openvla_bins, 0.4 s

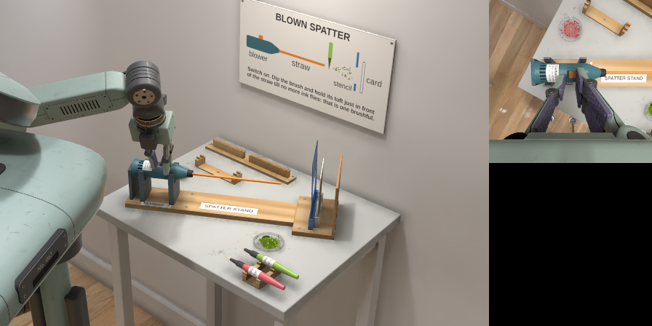R -186 -2 1661, 5 62 79, 98 11 -14, 18. Base. Camera 956, 2 -86 -50

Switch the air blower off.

126 106 83 155 130 123 132 128 128 128
